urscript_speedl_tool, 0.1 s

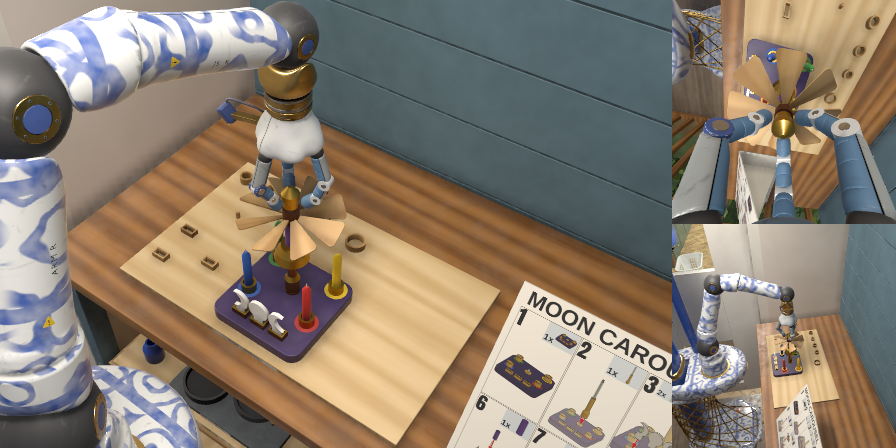R -43 676 708, 0 100 0, 78 0 62, 31, tips 0 -24 147, 20 11 146, -21 11 146. Camera 921, 2 72 69, 100 -3 0

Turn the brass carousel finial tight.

speedl(in_tool([0.000, 0.000, 0.000, 0.06, -0.04, -2.18]), a=5)
rq_move(199)
set_thumb([0.000, 0.000, 0.000])
set_index([0.000, 0.000, 0.000])
set_middle([0.002, 0.010, 0.000])
